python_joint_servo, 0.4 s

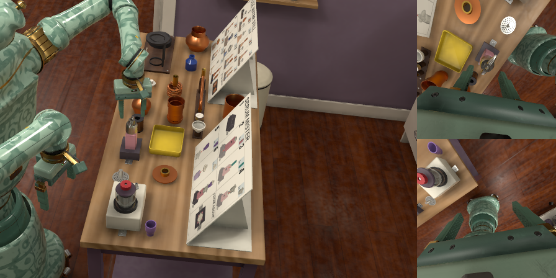R joints 127 38 -99 123 -102 103 -129, 401 -129 1000, 0 0 -100, 0 -100 0, 110. L joints -36 109 47 133 126 -95 -149, 383 309 928, 0 -1 -100, -81 -59 0, 56. Torso joints 240. Base. Camera 1005 -924 2066, -21 72 -66, 92 37 11
right.servo_j([2.215, 0.663, -1.728, 2.149, -1.784, 1.791, -2.256])
right.gripper.move(0.110)
left.servo_j([-0.621, 1.898, 0.819, 2.315, 2.205, -1.651, -2.608])
left.gripper.move(0.056)
torso.move(0.240)
base.move(0.000, 0.000, 0.000)

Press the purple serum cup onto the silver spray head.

left.servo_j([-0.393, 1.657, 0.719, 2.186, 2.342, -1.975, -2.410])
